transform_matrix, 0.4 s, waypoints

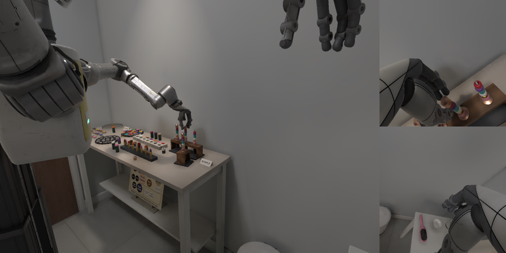R 499 -454 1338, 0 0 -100, 100 0 0, 104, tips 9 -10 133, 25 112 135, 7 113 135, -11 113 131. L 615 364 972, 0 -1 -100, -92 -40 1, 24, tips 15 -31 134, 25 -71 135, 7 -71 135, -11 -44 72. Base. Camera 169 -697 1298, 39 88 -27, 91 -42 -2
right matrix: 0.000 1.000 -0.003 0.499 1.000 0.000 0.001 -0.454 0.001 -0.003 -1.000 1.338; gripper: 0.104; thumb: 0.009 -0.010 0.133; index: 0.025 0.112 0.135; middle: 0.007 0.113 0.135; ring: -0.011 0.113 0.131
left matrix: 0.399 -0.917 -0.001 0.615 -0.917 -0.399 -0.015 0.364 0.013 0.007 -1.000 0.972; gripper: 0.024; thumb: 0.015 -0.031 0.134; index: 0.025 -0.071 0.135; middle: 0.007 -0.071 0.135; ring: -0.011 -0.044 0.072
base: 0.000 0.000 0.000

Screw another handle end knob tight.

right matrix: 0.000 1.000 -0.002 0.500 1.000 0.000 0.001 -0.454 0.001 -0.002 -1.000 1.338
left matrix: 0.957 -0.290 0.001 0.617 -0.290 -0.957 -0.004 0.363 0.002 0.003 -1.000 0.972; thumb: 0.015 -0.032 0.134; index: 0.025 -0.070 0.135; ring: -0.011 -0.044 0.071
